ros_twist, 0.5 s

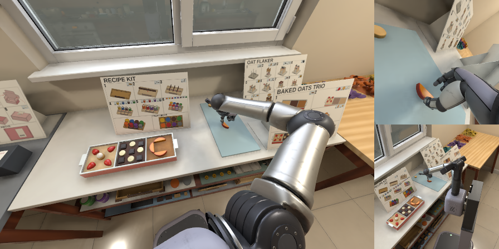R 454 -437 50, 0 0 -100, -1 -100 0, 19, tips 13 17 104, 13 62 106, 5 36 62, -9 33 55. Base. Head -26 49. Camera 121 -36 567, 59 -28 -76, -43 -90 0

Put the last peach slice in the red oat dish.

twist: {linear: {x: -0.001, y: 0.003, z: -0.048}, angular: {x: 0.00, y: 0.00, z: 0.07}}
gripper: {position: 0.019}
thumb: {thumb_x: 0.000, thumb_y: 0.000, thumb_z: 0.000}
index: {index_x: 0.000, index_y: 0.000, index_z: 0.000}
middle: {middle_x: 0.000, middle_y: 0.000, middle_z: 0.000}
ring: {ring_x: 0.000, ring_y: 0.000, ring_z: 0.000}
cmd_vel: {linear: {x: 0.000, y: 0.000}, angular: {z: 0.000}}
head: {pan: 0.00, tilt: 0.00}
